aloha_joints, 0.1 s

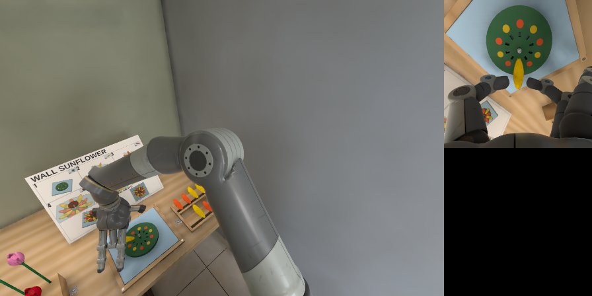R joints -22 41 39 91 -43 63 -128, 442 473 67, -2 7 -100, -100 1 2, 31, tips 0 -29 158, 30 125 157, 0 26 160, -30 122 159. Torso joints 687. Base. Camera 26 146 751, 80 -10 -60, -13 -99 0
[-0.391, 0.720, 0.673, 1.594, -0.757, 1.107, -2.235, 0.21, 0.000, -0.029, 0.158, 0.030, 0.125, 0.157, 0.000, 0.026, 0.160, -0.030, 0.122, 0.159, 0.687, 0.000, 0.000, 0.000]

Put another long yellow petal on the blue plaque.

[-0.319, 0.661, 0.666, 1.665, -0.713, 1.086, -2.177, 0.21, 0.000, -0.028, 0.158, 0.030, 0.125, 0.157, 0.000, 0.026, 0.160, -0.030, 0.125, 0.156, 0.687, 0.000, 0.000, 0.000]
